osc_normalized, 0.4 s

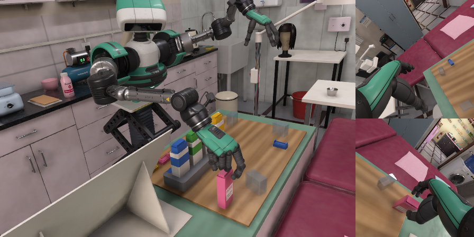R 714 -393 122, 0 -1 -100, 100 1 0, 45, tips 15 17 124, 24 77 125, 7 77 125, -10 40 66, -21 39 60. L 584 168 365, 1 -1 -100, -100 0 -1, 96, tips 15 12 123, 21 -106 124, 4 -106 125, -13 -107 122, -28 -104 102. Base. Camera 997 -918 546, -58 71 -40, 79 60 -9

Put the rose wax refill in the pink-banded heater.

[0.000, 0.000, -0.050, 0.000, 0.000, 0.000, 0.29, -0.001, 0.029, 0.000, 0.000, -0.028, 0.000, 0.000, -0.028, 0.000, 0.000, 0.000, 0.000, 0.000, 0.000, 0.000, 0.000, 0.000, 0.000, 0.000, 0.000, 0.000, -1.00, 0.000, 0.000, 0.000, 0.000, 0.000, 0.000, 0.000, 0.000, 0.000, 0.000, 0.000, 0.000, 0.000, 0.000, 0.000, 0.000, 0.000, 0.000]
